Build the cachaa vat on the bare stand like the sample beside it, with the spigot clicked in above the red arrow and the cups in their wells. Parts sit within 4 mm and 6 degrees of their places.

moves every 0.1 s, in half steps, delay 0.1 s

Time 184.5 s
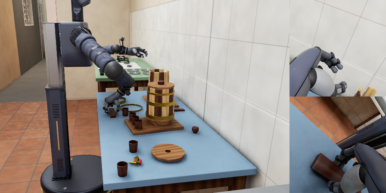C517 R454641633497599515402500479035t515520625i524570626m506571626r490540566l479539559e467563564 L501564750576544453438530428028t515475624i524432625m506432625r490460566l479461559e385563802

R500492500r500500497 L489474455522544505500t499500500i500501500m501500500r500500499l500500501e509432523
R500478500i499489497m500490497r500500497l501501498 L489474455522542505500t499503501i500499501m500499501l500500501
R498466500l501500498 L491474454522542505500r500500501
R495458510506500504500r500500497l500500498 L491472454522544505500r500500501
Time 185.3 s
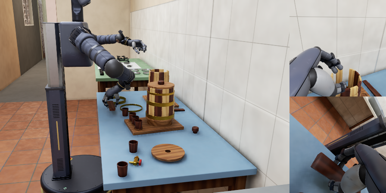C517 R452630639491597524402496479033t515522624i524569625m507570625r490540559l479540553e468560563 L495555729534569437408538491026t515474624i523432626m506432625r490460566l478461560e394541808

R496482606548498529500e517536545 L489480449522544507500
R511482610550498531500t503521495r499501498l500501499 L489480447522544507500
R523478607550500531500 L487482445522544505500
R538468596550500529500 L485484445522544505500
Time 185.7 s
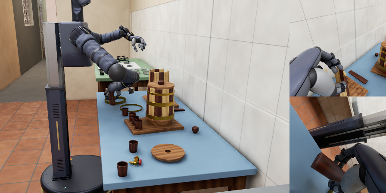C517 R450625662472580552405483474033t515522624i524569625m507570625r490541557l478541552e471568573 L492551719512581442409532527027t515474624i523432626m506432625r490460566l478461560e408541807

R551456583550500529500t502522494r500502499 L485486445522544505500
R560440566550500529500 L485490445522544505500
R563428548550500529500e492546559 L485494445522542505500
R562416528550498529500e485546553 L485498445522540505500
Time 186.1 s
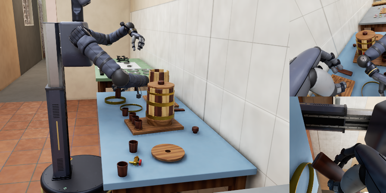C517 R460614681457548576410473466033t516522624i524569625m507570625r490543556l478542551e473577586 L488548707492589456422522559027t515474624i523432626m506432625r490460566l478461560e425540800

R555410513550498529500e483542551 L485504449520536505500
R548412503544500527500e488528541 L485510459516530503500
R538426498536500524500e488526537 L488512469510522503500
R526446496527500516500e492518529 L491514483506512502500
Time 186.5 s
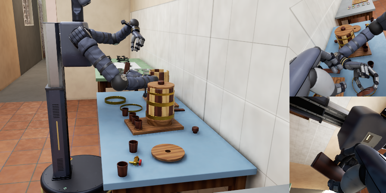C517 R472594685450509586417468455033t516522624i524569625m507570625r490543556l478542551e470585597 L484549697479594474441509580027t515474624i523432626m506432625r490460566l478461560e440538791

R514464497517500509500 L494512492
R504480500508500504500
R500494500
hold
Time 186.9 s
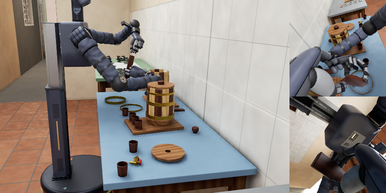C517 R476585685449493586420468450033t516522624i524569625m507570625r490543556l478542551e469587600 L483552695477595478445506583027t515474624i523432626m506432625r490460566l478461560e443538789

hold
L498506498t500495500i500505500m500505500
L496512498t500494500i500506500
L494522496498500500500i500506500m500506500
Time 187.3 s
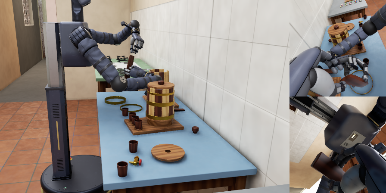C517 R476585684449492586420468450033t516522624i524569625m507570625r490543556l478542551e469587601 L483552695477595477445506583022t515472624i523435626m506435626r490460566l478461560e443539789

L492532494496500500500t500495500i500506500m500505500
L490536493t500496500i500506500m500505500
L490534493t500496500i500507500m500506500
L492526494t500495500i500507500m500506500
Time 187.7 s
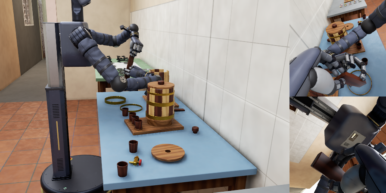C517 R476585685449492586420468450033t516522624i524569625m507570625r490543556l478542551e469587600 L481559694477594476445508583009t515466625i524442626m506441626r490460566l478461560e441542790

L496518494t500499499i500503499m500501499
Lt501490497i499505498m500503498r500500499l500500499
L498504498t502482493i498508496m500506496r500500497l501500497
Lt503476491i498511495m499509495
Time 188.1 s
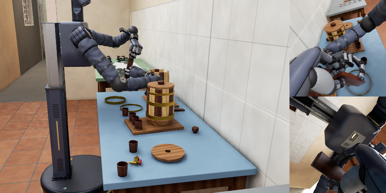C517 R476585684449493586420468450033t517522624i524569625m507570625r490543556l478542551e469587600 L480562693477594476445508583007t515466624i524445626m506444625r490460566l478461559e440544790

Lt503478491r500500497l501499497
Lt503478492r500500497l501500497
Rt500521495i498489498 Li497511496m500509496r500500497l500500498
Rt500516496i499492498m499492498 Lr500500497l500500498
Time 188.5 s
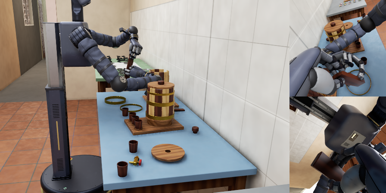C517 R476585684449492586420468450033t517522624i524569625m507570625r490543556l478542551e469587600 L480562693477594476445508583005t515464624i525445625m505444625r490460561l479460555e440544790

Rt500506499i500497499m500497499
Rt500499500i500501500m500501500 Li497512495r500499497l500499498
Rt500498500i500502500m500502500
Rt500497500i500503500m500503500
Rt500496500i500504500m500504500 Lr499499499l500499498
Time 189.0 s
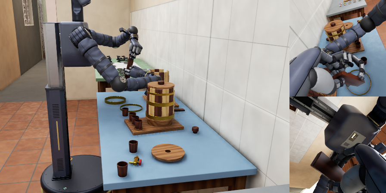C517 R476585685450492586420468450036t517520624i524571625m507572625r490543556l478542551e469587600 L480562693477594476445508583005t515464624i525445626m506444625r490459558l479459553e440544790

Rt499492500i500509500m500508500r500498504l500499502
Rt499494500m500507500l501498505
Rt499496500i499505500r500498507l500499504 Lr500499499
Rt499499500i499502500r500500504
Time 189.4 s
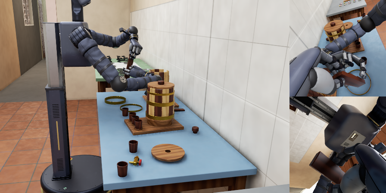C517 R476585685449492586420468450051t516513624i524579625m507580625r490541559l478540554e469587600 L480562693477594476445508583005t515464624i525445626m506444625r490459557l478458551e440545790

Rr500500504l500500502
R500500498r500500502
R502500496r500500502l500500502
R507500488r500500502
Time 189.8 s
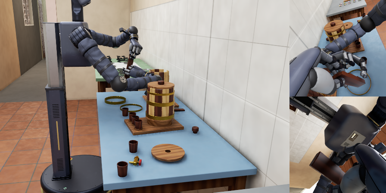C517 R476585684449492586420468450054t515512624i524581625m507581625r490541564l478540557e469587600 L480562693477594476445508583005t515464624i525445626m506444625r490458556l478458551e440544790

R509498477496498500500
R504492470488498501500r500499501l501500501
R494486468480496501500 L502500500t504478491r500499499
R476476469468494500500l501499501 L510500497500498500500
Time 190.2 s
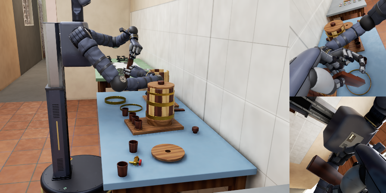C517 R477584680449496586420466451054t515512624i524581625m507581625r490541566l478540558e469586597 L480562693477594476445508583005t515464624i525445626m506444625r490458556l478458551e440544790

R462464474458492501500 L520502497
R452458477450492501500e509462443 L538504494500496502500
R451456481446494501500e515454447 L554506491502494502500e527492478
R453456481444494503500e515452455 L567508488502492502500
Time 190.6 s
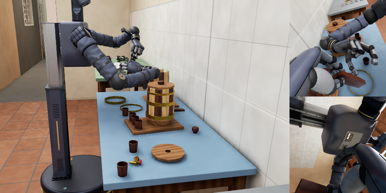C517 R470579674445521581422452459054t515512624i524581625m507581625r490540566l479539559e470581587 L485563692477594475444508582005t515464624i525445626m506444625r490457556l478458551e443545788

R457458481442496504500 L577510485502490502500
R461462482442498504500 L579514487502488502500
R465464482442500502500 L579514489504488502500
R469466482444502501500 L579516489504488502500
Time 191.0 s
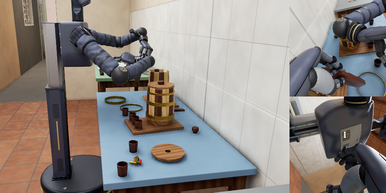C517 R460571670442551564424438481054t515512624i524581625m507581625r490540566l479539559e473570579 L500565689476594475438505578005t515464624i525445626m506444625r490457556l478458551e450544781

R473466482444504503500e521448483 L579516489504488502500
R477468481442506504500 L580520491504488500500
R483470483442508502500 L580520493506486500500
R485474485444510501500 L578522495506486500500t505479492i496513495
